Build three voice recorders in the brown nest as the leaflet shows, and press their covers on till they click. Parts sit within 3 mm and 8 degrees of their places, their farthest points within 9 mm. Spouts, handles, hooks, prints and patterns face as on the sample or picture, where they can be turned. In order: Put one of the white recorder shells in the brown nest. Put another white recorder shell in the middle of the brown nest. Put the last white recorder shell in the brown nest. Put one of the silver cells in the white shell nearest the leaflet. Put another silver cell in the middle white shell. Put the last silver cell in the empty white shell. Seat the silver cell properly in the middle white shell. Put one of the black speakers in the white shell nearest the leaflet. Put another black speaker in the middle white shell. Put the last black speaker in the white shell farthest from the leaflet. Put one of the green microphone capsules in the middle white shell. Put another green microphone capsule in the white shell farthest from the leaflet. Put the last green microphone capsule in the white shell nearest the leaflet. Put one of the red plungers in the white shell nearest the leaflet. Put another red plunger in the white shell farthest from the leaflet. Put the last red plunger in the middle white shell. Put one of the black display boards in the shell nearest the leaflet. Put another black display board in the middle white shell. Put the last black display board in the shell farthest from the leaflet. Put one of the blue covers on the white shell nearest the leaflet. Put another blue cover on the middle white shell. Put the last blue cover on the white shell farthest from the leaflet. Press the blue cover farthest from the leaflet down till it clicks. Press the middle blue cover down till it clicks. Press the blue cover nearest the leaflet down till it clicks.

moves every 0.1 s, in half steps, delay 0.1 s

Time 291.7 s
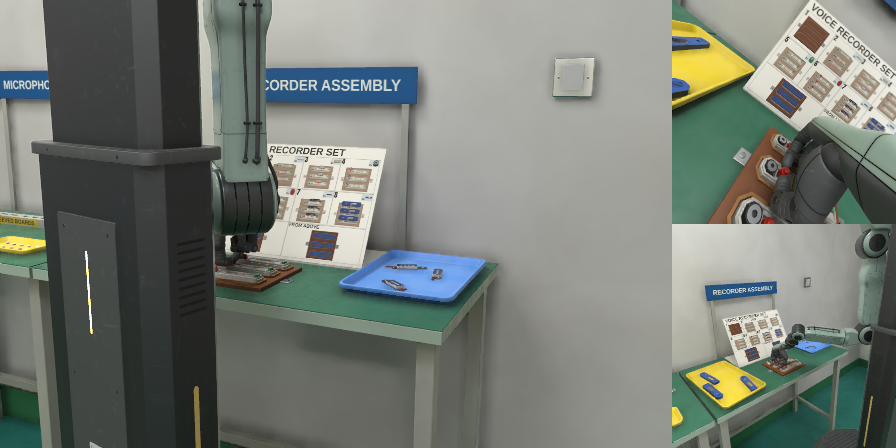C511 R441597613502600505541495591004t522539629i525570631m508553580r487550572e462542501

Rt500499500
Rt500502500
hold
hold
R500502500
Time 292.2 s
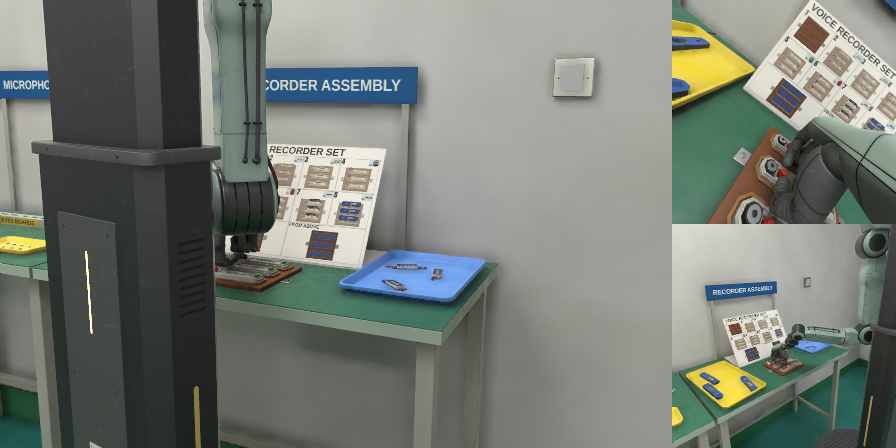C511 R441597613502600505541495591007t522537629i525573631m508553580r487550572e462542501

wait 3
R500496500
R500488500
R511476498500504500500t500497500i499505500m500500503r500499502
R526462493500510500500t500495500i498507499m500499506r500499505
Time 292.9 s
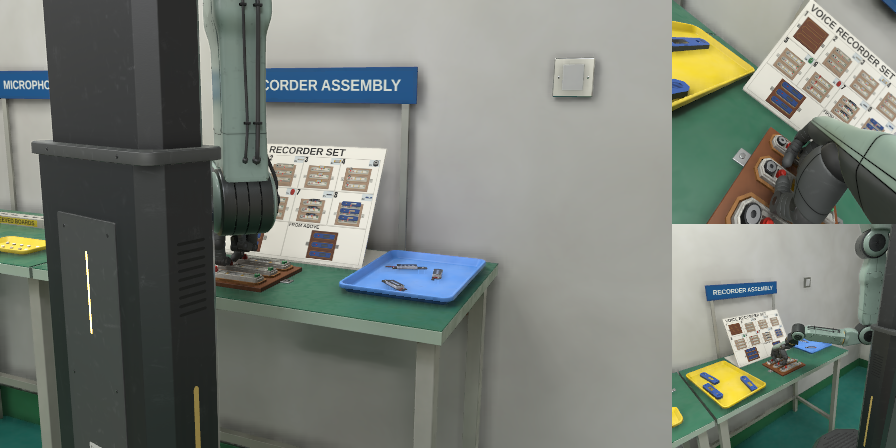C511 R441596613502600505541495591006t522538629i525573631m508553580r487550572e462542501

R552464485500518500500m500500507r500499506
R584480477500528500500m500500505r500499505
R605492471500532500500m500500503
R616498467498530500500m500500502r500500502
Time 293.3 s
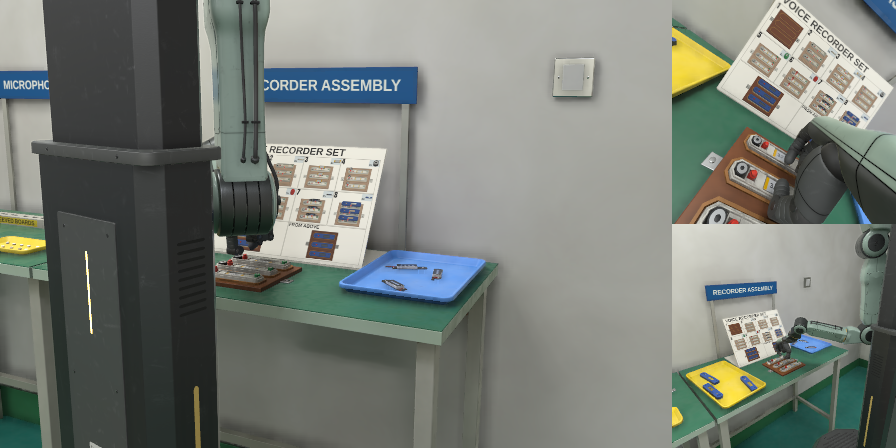C511 R452589610502600505554495584014t522533628i523580630m508553587r487549578e463542498

R620500468500528498500
R620500466500526498500
R620500466500526498500
R618500468501526496500
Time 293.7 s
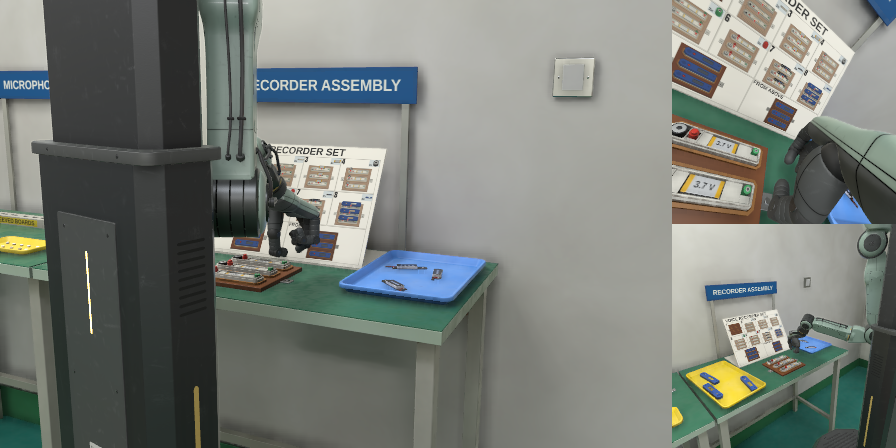C511 R478589603502600504570496571014t522533628i523580630m508553589r487549579e460541490

R616500469499524496500
R616500469499524496500
R616502469500524498500
R616502469500524498500
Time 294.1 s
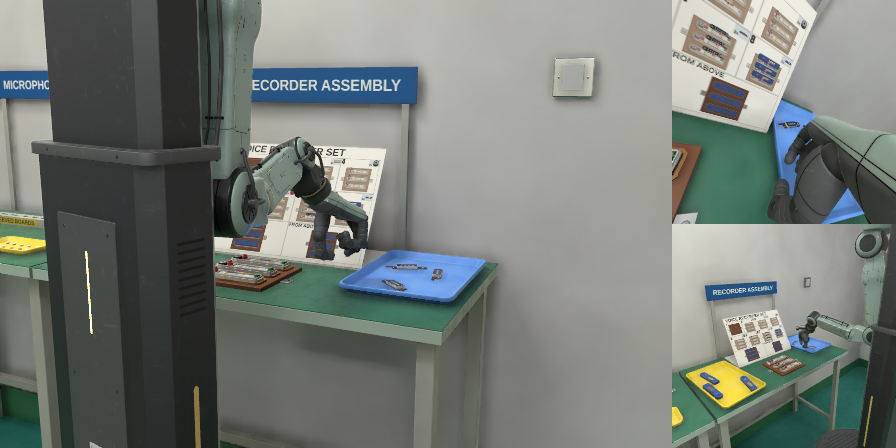C511 R504589596503600503582496557014t522533628i523580630m508553589r487549579e455541491

R607510472501524496500
R586524478499520496500
R558534485498512498500
R530528493500506498500
